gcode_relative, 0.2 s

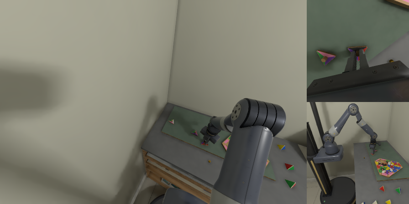R 538 20 37, -1 0 -100, -49 -87 0, 11. Base. Camera 17 191 768, 68 33 -66, 44 -90 0

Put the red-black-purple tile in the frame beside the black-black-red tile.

G91 G1 X0.3 Y-0.5 Z11.4 A0.0 B0.0 C0.0 S0.0
